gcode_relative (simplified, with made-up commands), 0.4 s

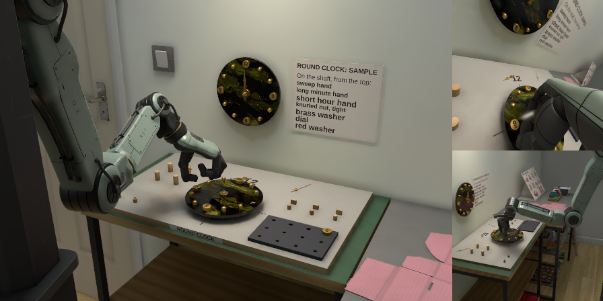R 610 -110 922, 0 0 -100, 41 -91 0, 15, tips 22 32 129, 23 81 130, 8 52 89, -13 48 79. Base. Camera -572 -467 1517, 90 22 -38, 23 -97 -2

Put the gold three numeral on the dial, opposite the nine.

G91 G1 X-31.0 Y-79.1 Z0.2 A-0.1 B0.4 C-2.5 S15.0
